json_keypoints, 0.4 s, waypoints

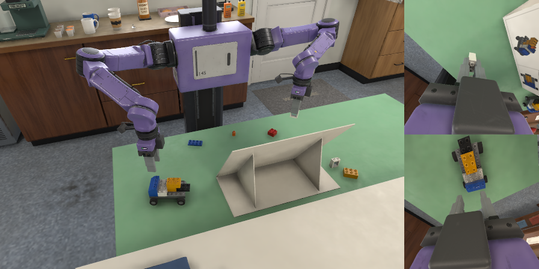R 514 -341 154, 0 0 -100, 93 -37 0, 41. L 367 280 153, 0 0 -100, 75 -66 0, 15. Base. Camera 1200 -337 787, -77 19 -62, 27 96 -3
{"right": {"points": [514.0, -341.1, 273.7, 486.0, -329.8, 153.7, 542.2, -352.2, 153.7]}, "left": {"points": [366.3, 280.6, 273.1, 379.6, 268.6, 153.2, 353.4, 291.9, 153.1]}, "base": [0.0, 0.0, 0.000]}

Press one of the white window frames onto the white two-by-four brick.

{"right": {"points": [513.3, -342.8, 273.6, 485.3, -331.3, 153.6, 541.6, -353.6, 153.6]}, "left": {"points": [366.7, 278.7, 274.0, 376.7, 269.8, 154.0, 357.1, 287.2, 154.0]}, "base": [8.5, -0.8, -0.208]}
